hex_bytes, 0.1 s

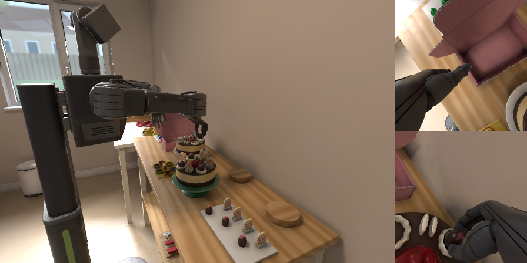R 16 342 1124, 0 100 0, 75 0 67, 21, tips 13 23 105, 20 57 105, 5 56 105, -8 35 50, -18 34 45. L -230 275 1215, 36 71 -61, 34 -71 -62, 11, tips 58 -74 73, 25 -94 100, 5 -101 106, -16 -95 100, -35 -81 87. Base. Camera 486, 0 27 96, 100 0 0

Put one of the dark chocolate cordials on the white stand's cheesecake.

800800800800800800EDE800800800800800800800800800800800800800800800800800800800800800DDA800800800800800800800800800800800800800800800800800800
